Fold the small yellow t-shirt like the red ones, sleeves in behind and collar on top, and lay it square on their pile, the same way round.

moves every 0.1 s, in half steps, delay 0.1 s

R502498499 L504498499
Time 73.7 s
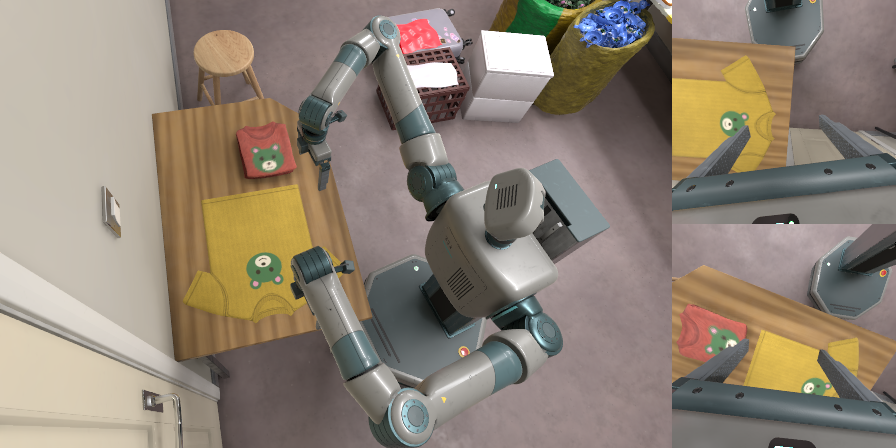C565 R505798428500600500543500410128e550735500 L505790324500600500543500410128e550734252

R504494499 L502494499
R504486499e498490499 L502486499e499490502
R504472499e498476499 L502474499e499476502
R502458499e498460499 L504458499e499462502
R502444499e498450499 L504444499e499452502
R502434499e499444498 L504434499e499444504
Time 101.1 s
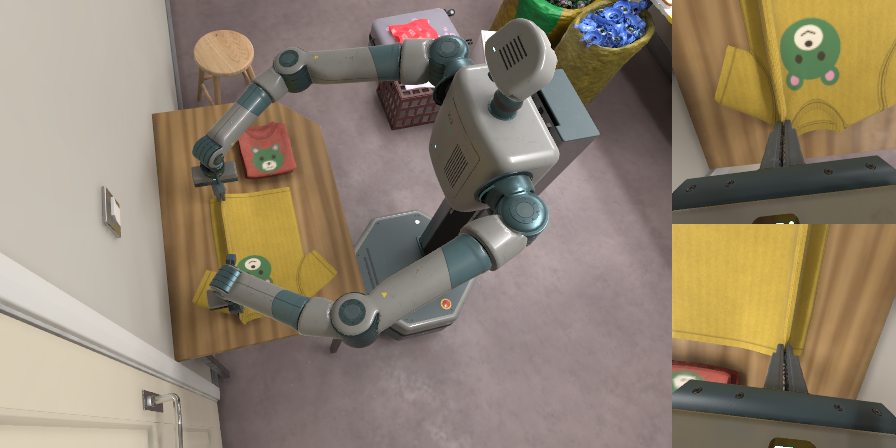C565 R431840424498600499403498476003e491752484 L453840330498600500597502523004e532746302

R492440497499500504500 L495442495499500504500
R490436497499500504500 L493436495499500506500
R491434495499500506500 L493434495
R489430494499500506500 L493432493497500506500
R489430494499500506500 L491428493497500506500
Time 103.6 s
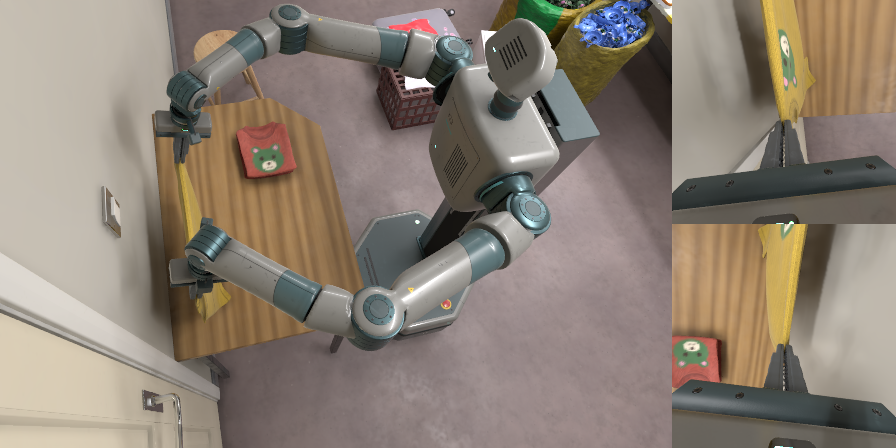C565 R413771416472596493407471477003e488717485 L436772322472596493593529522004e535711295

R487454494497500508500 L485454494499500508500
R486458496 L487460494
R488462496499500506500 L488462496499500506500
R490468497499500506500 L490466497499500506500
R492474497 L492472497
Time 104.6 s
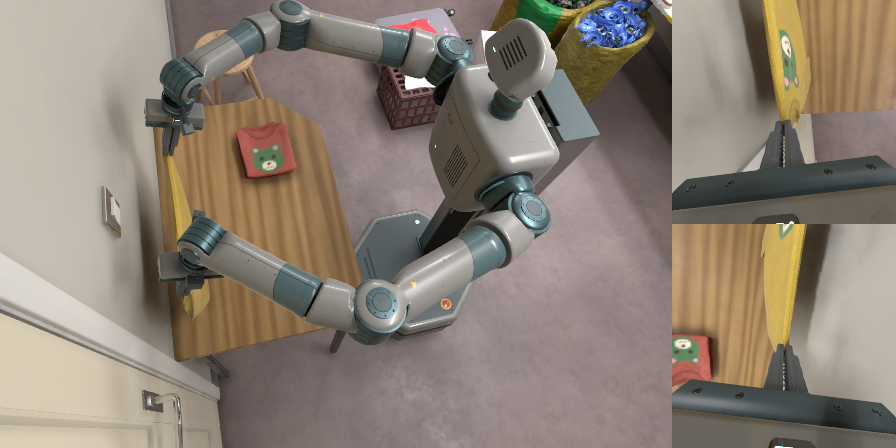C565 R409761414467594492409466478003e488712483 L431761321466594492591534521004e535705297

hold
hold
hold
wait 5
R514506504 L514504504e500498500
R527514506 L527512506
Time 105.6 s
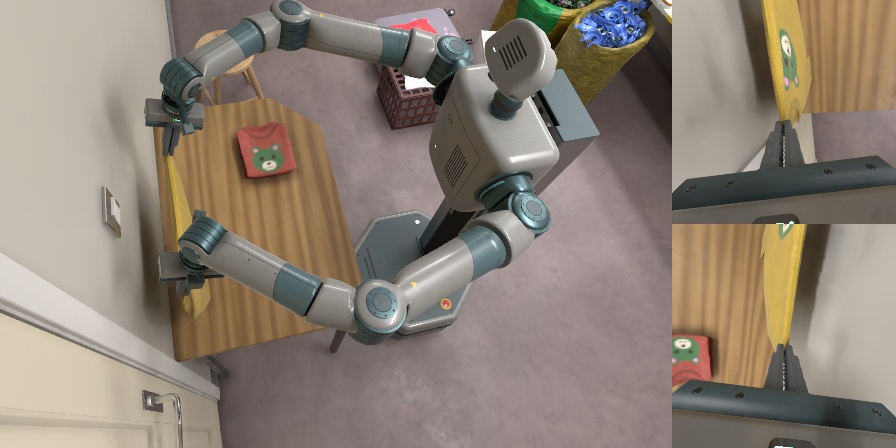C565 R409761414467594492409466478003e488712483 L432761321466594492591535521004e535705297

R539522510 L539518510
R549522511 L549520513502498500500
R554522514 L554520514
R560520515500500502500 L561520513
R566522516 L566522516
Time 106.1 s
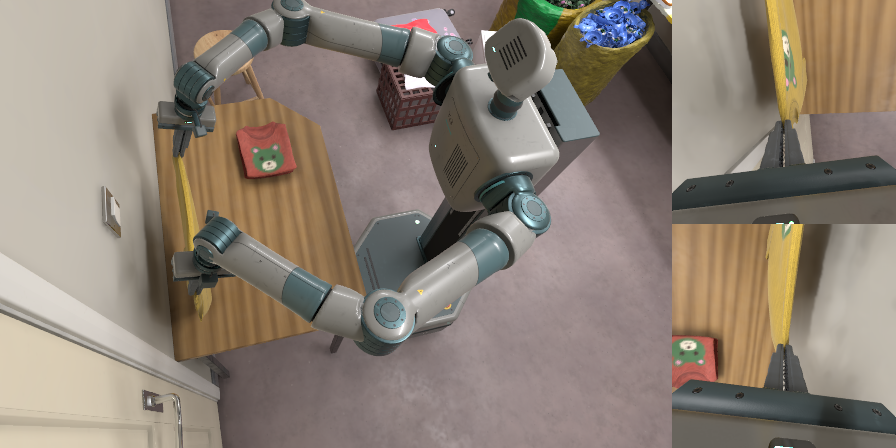C565 R416765416466594492409465478003e489714490 L438764322466594492591535522004e539705291

R570524517 L570524517500500500500
R570530517 L570530517
R568538516 L570538517
R566546516 L568546516500500500500
R566552516498500500500 L566552516500500502500
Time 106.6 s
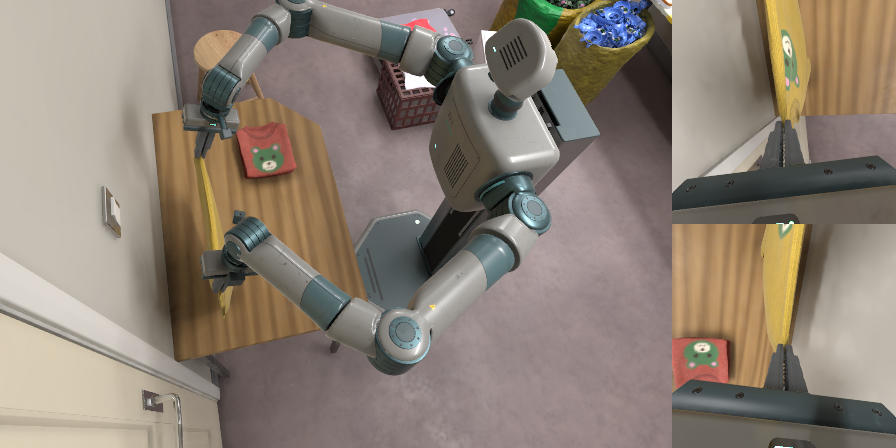C565 R429770419465593492409464478003e491717500 L451770326466593492591535522004e545707283

R565556514 L565554514
R562554516500500502500 L563554514
R559552513 L558552515
R555550512 L555550512
R551546512 L551548512
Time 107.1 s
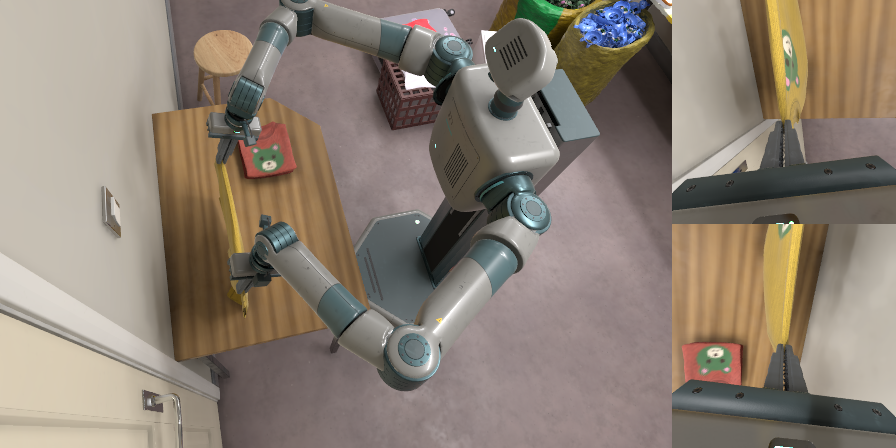C565 R441781422464593491410463478003e493723508 L463781328465593491590537522004e550712277

R547544511e507518519 L547544511500500502500
R543540511 L543540511e510516489
R537534508498500502500 L537536510
R525524506 L525522506
R516514504
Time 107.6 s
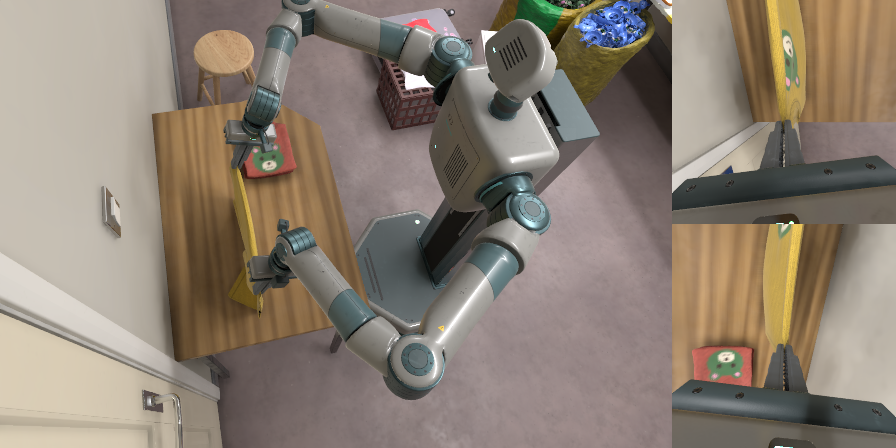C565 R450790424464593491410463478003e495727513 L472790331464593491590537522004e553716274

R508504503500500500500
hold
hold
hold
hold
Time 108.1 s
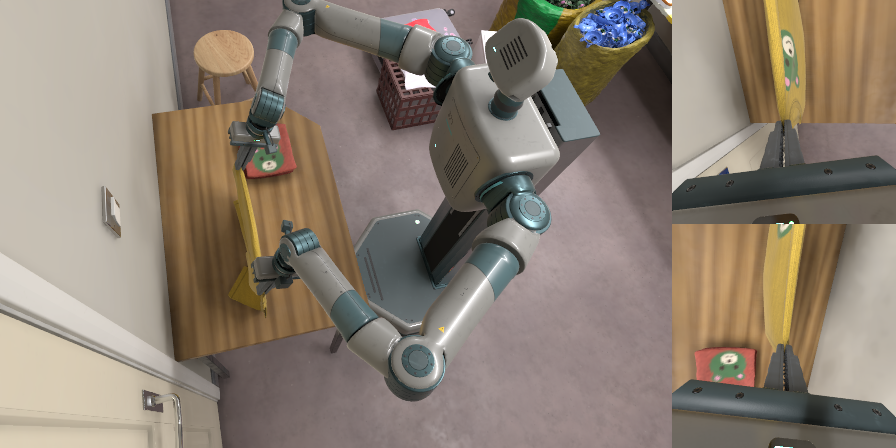C565 R451792425464593491410463478003e495728514 L474792331464593491590537522004e554717273

hold
hold
hold
hold
hold
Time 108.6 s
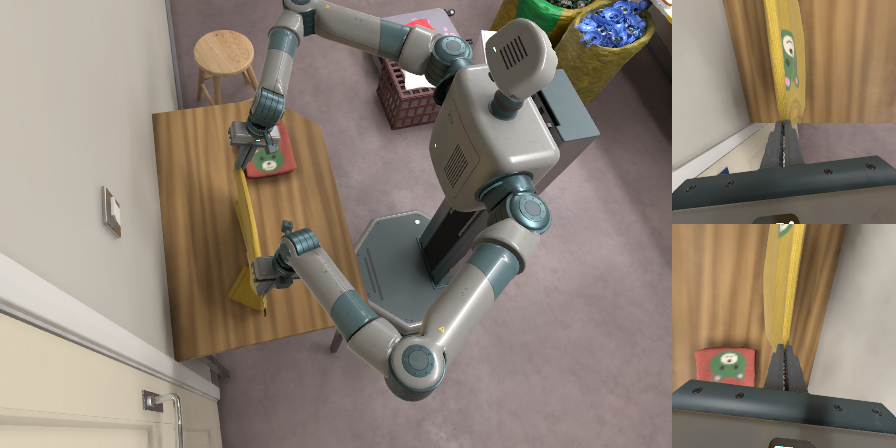C565 R451792425464593491410463478003e495728514 L474792331464593491590537522004e554717273

R502498500
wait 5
R510502502 L512504504
R519508505 L519510505
R529516506 L529516506
R535520507 L535520507
R539524508500500502500 L541524508500502502500
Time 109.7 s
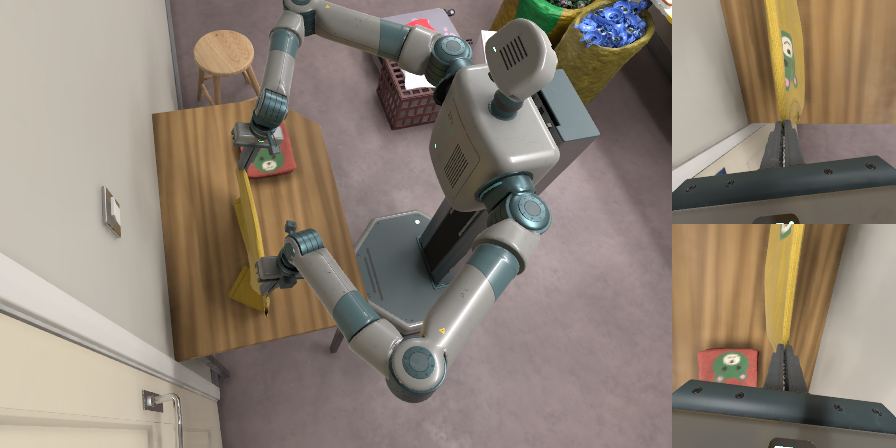C565 R454794425464593491410463478003e496729514 L476794332464593491590537522004e554717273

R543528511 L545530509
R549534511 L551536512
R553540512 L553540512
R555544512500500502500 L555546512500500502500
R557550513 L557552513
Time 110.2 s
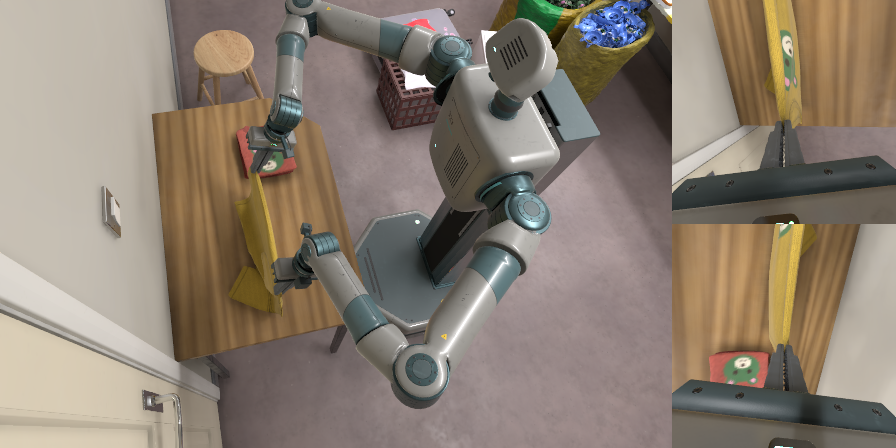C565 R463800427463592491410462478003e497732517 L485800334463592491590538521004e557721270

R559556513500500502500 L559556513
R558560515499500504500 L561560513500500502500e507536497
R560566515 L561564513499500504500
R560568515499500504500 L563568514
R561568513 L562568516499500504500
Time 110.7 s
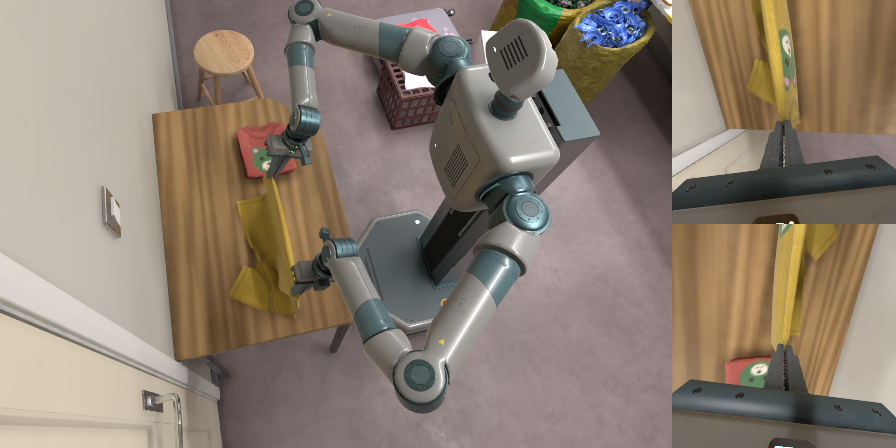C565 R474812430461592491411460479003e500740520 L497812336461592491589540521004e559728269

R563568514499500504500 L562568516
R561568513 L560566515499500504500
R561566513499500504500 L559566513
R557564513e516546502 L557564513499500504500e507554505
R557562513 L555562512e507548505
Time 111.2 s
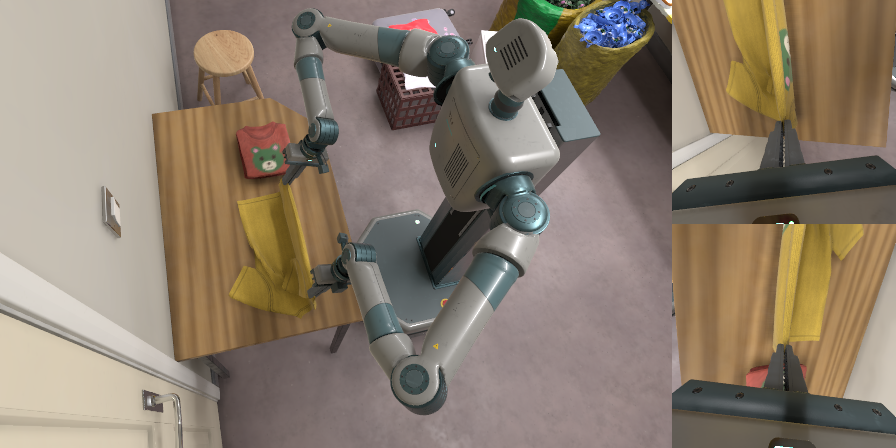C565 R486826433459591490412458479003e503751522 L508826339460591491589542521004e562740268

R553558512499500504500 L553558512499500504500
R551556512 L551556512
R547552511 L549552511
R543548511500500502500 L543548511500500502500
R537542510 L537542510
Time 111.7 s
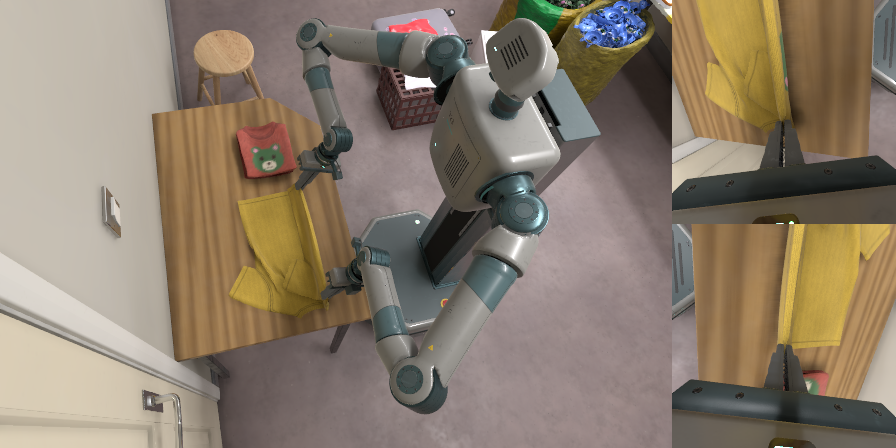C565 R496838435458590490412457479003e506760523 L518838341458590491588543521004e564750269

R535538507500500502500 L535538507498500502500
R531534507 L531534507
R527528506 L525528506500500502500
R517518505 L517518505
hold
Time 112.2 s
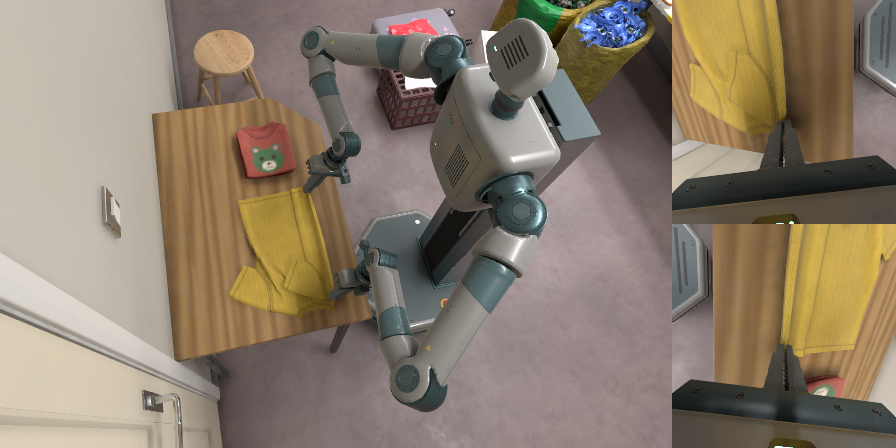C565 R502845436457590490413456479003e510767523 L524845343457590490587544521004e565757270

hold
hold
hold
R504496501500500500515 L502496500500500500514
R506494501498500500527 L502494500498498500526
R508490501 L504488501
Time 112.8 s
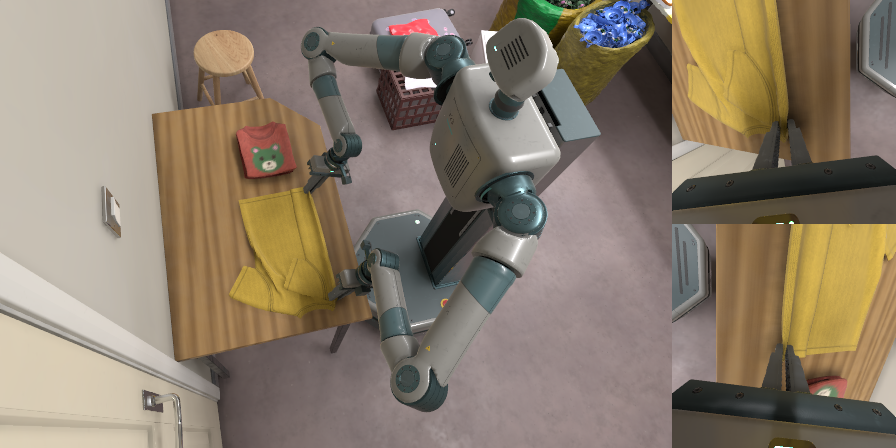C565 R503846437457590490413456479022e510768523 L525846343457590490587544521029e566759271

R508484503500500500504 L508484501500500500504
R512474504500500498500 L512474504500500498500e493480495
R514464504501500496500 L514466504501500496500
R512462502501500496500e486474498 L512464504501500494500
R508464501501500496500 L508464501
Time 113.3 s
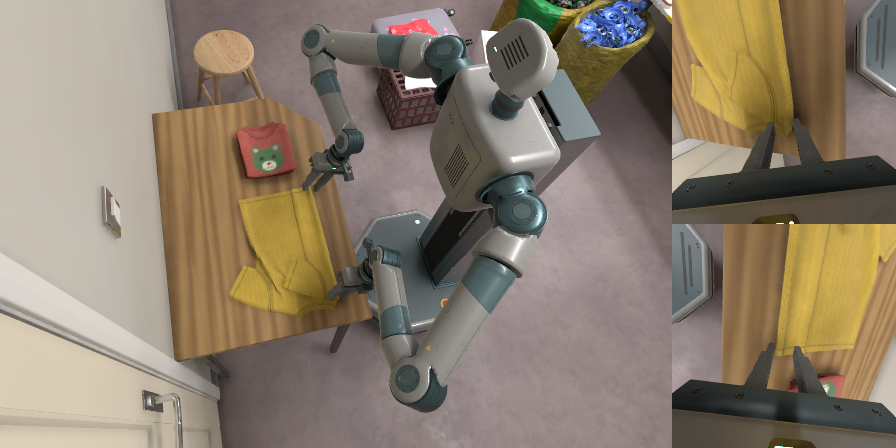C565 R504842437458590490412457479034e510766524 L527842344458590490588543521034e565757270

R504468501501500496500 L506466501501500496500
R504466501503500494500 L504466501501500496500
R502464500503500494500 L504464501501500494500
R502464500503500494500 L502464502501500492500
R494464499501500492500 L491462503501502492500
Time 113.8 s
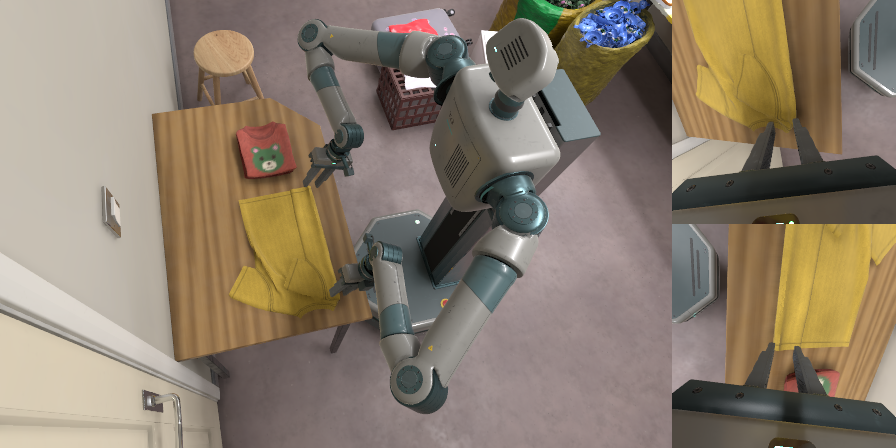C565 R505835437461592491411460479034e507761524 L527835344462592490589540521034e564752269

R484462496502500490500 L477460505500506490500
R465460491502500486500 L453458505498512488500
R449460486504500484500 L432456506496518483500e459428514
R432460482505500483500 L410456508497524481500
R422464478505500483500 L395458510497528479500
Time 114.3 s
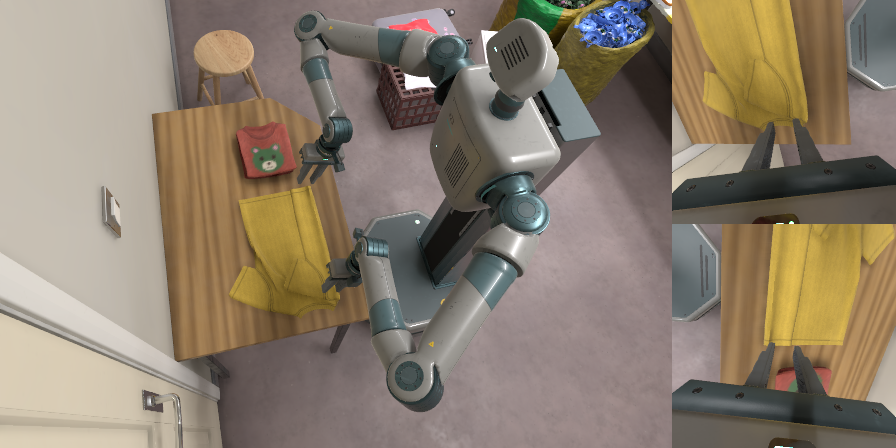C565 R499828436469595493408468478034e505754523 L520828344469595492594532515034e560743270

R416470477503500482500 L389464513497530479500
R416476477503500482500 L386472515499528482500
R418484477502500484500 L390482516499528482500
R422490478502500484500e476476460 L396490517500526484500
R426496479502500484500 L401496515500524484500e443482558
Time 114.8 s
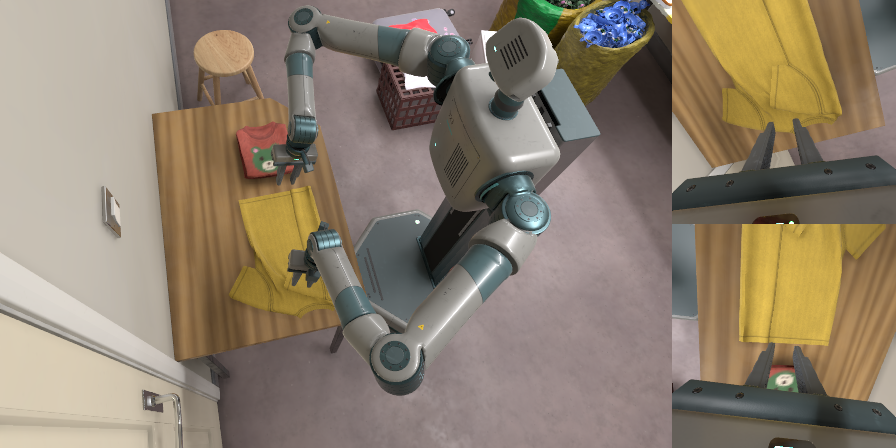C565 R482823431481598495405481477034e500746519 L497822347482598495598518495034e549731277

R428500479502500486500 L405500516500524486500e444490560
R430502481504500486500 L407504516500522486500
R432504482504500488500 L410508517500522488500
R434506482504500488500 L412510517502520490500
R438510482502500490500 L419512516502520490500
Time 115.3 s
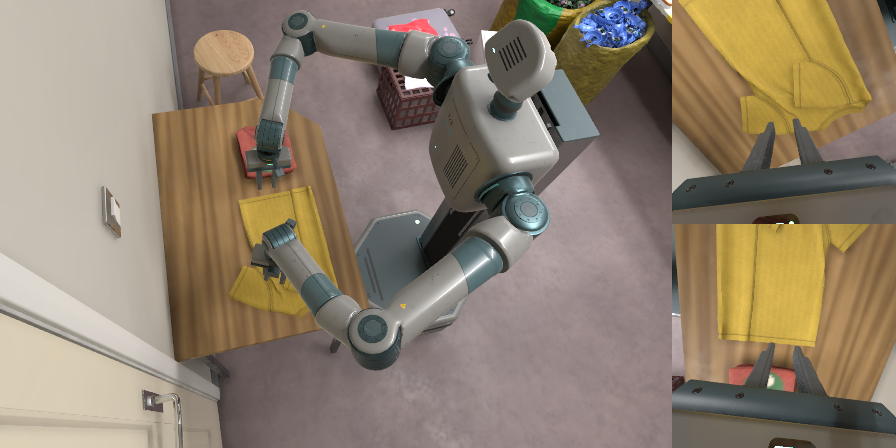C565 R468824427492600498403491477034e496744511 L478823350492600497598507480034e538730289

R444512483502500490500 L425514515502518490500
R450514484501500492500 L431516514501516492500
R453514487501500494500 L437518513501514494500
R459512490501500494500 L446516512501512496500
R473508492 L464512509501510496500
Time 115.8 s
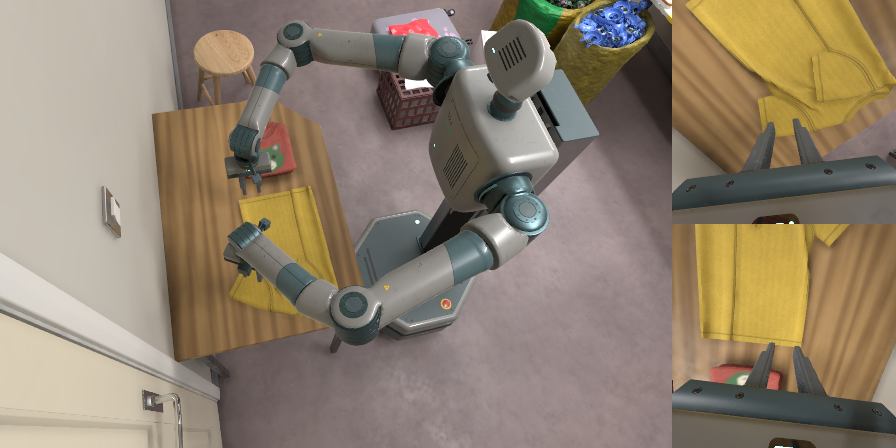C565 R457827424498600499403498477034e493745502 L463827352499600499595501468034e530734302

hold
hold
hold
hold
hold
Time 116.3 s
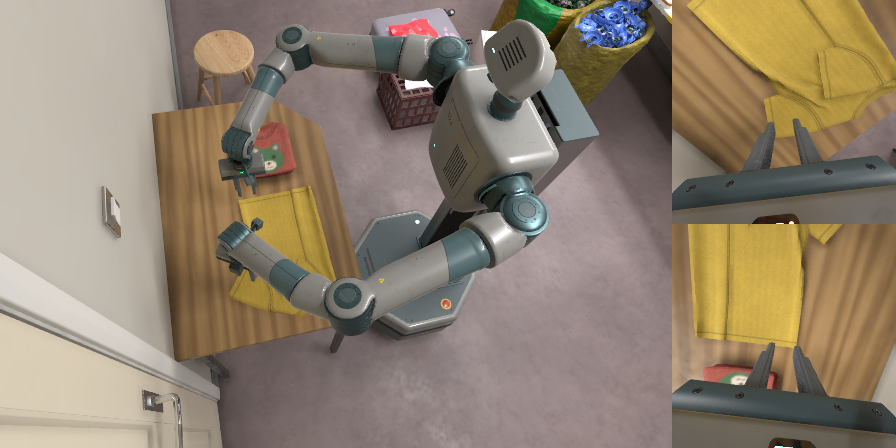C565 R454828423500600499403500477034e492746499 L459828353500600499594500465034e527736307

hold
hold
L502498498
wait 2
R500506500 L496506497
R496514501502500500497 L492516499
R493524503 L486526500502500500500
R491532503 L484532500502500502497
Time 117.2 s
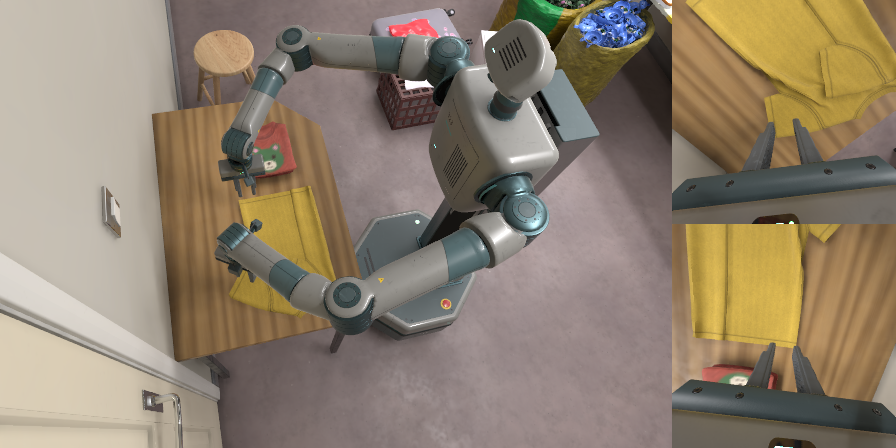C565 R453829423500600500403500476031e492746498 L458830353500600499594500465034e527737308

R491538503 L482538499
R493542503 L484540500
R494542501 L488544500
R496544501 L492544499
R498542500 L494542499
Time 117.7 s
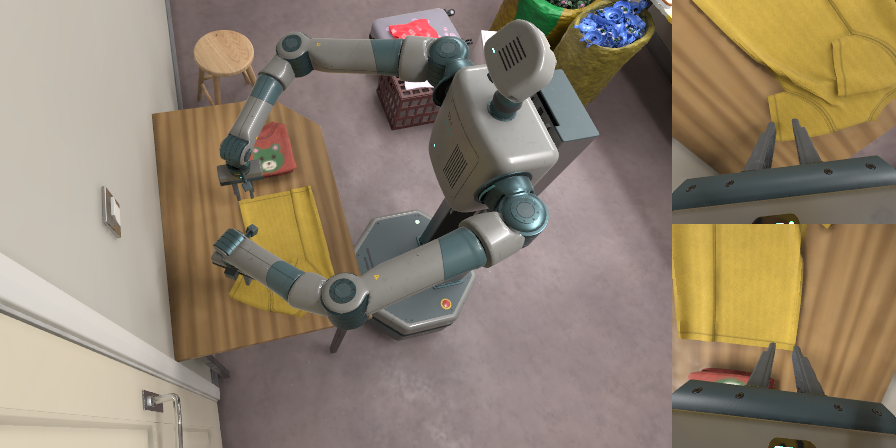C565 R451838424500600500403500476031e492750496 L455838353500600500594500465031e526742312

R498540500 L498540500
R500534500 L500536500
R502528500 L500528498
R502518500 L500518498
hold
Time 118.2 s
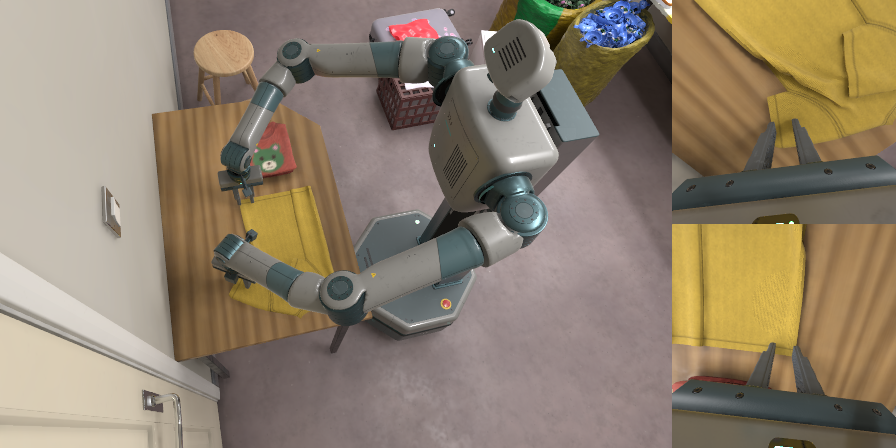C565 R451845424500600500403500476031e493754495 L454845353500600500594500465031e525747315

hold
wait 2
R502500500 L504500501
R502502500 L504502501
R502504500 L504504501
R502504498 L502506500
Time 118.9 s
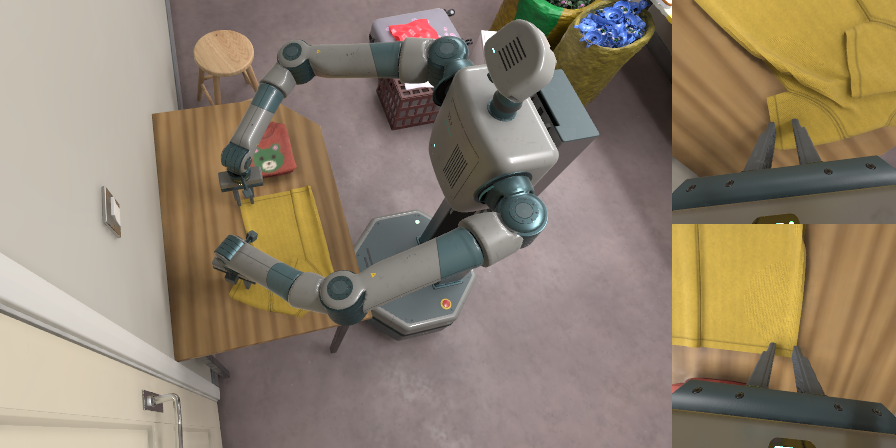C565 R451846424500600500403500477031e493755494 L454847353499600500594501465031e525749315

R502506498 L502506500
R502506500 L502506500
R502506500 L502506498
R502506500 L502506498
R502506500 L502508500
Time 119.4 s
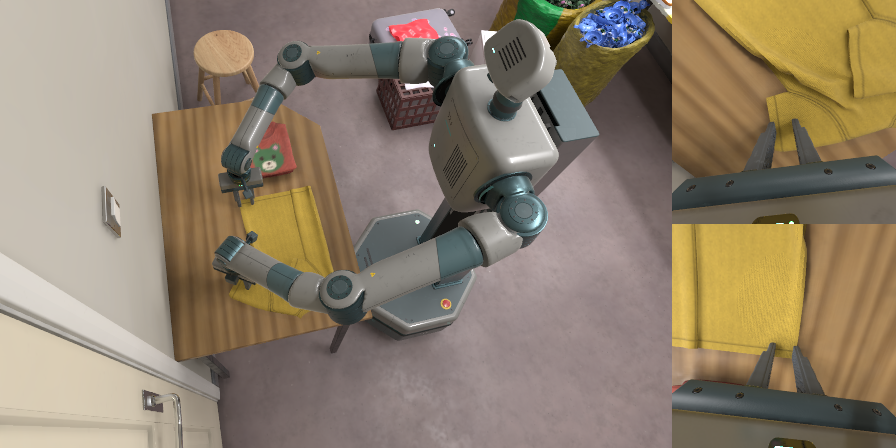C565 R451848424500600500403500477031e493756494 L454848353499600500594501465031e525750316

R502506500 L504508501
R502506498 L504508501
R502508498
L504506501
hold
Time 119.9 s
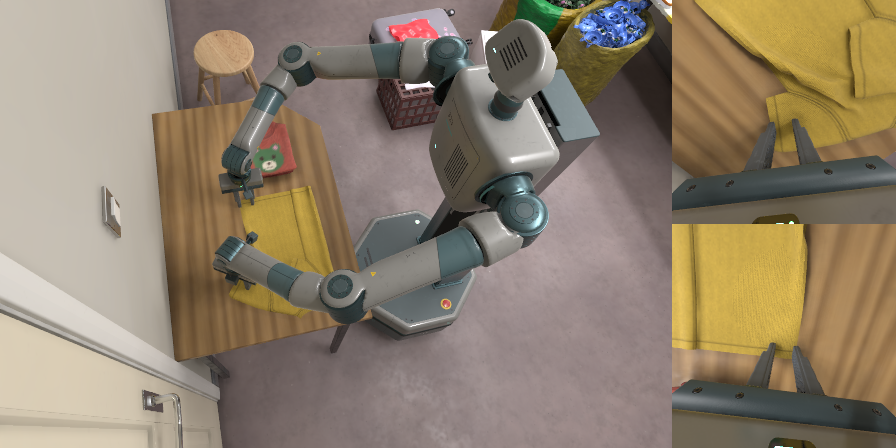C565 R451849424500600500403500477031e494757494 L454849353499600500594501465031e525750316

hold
hold
R502504500500500500493 L504504501500500498494
hold
R502504500
L504506499
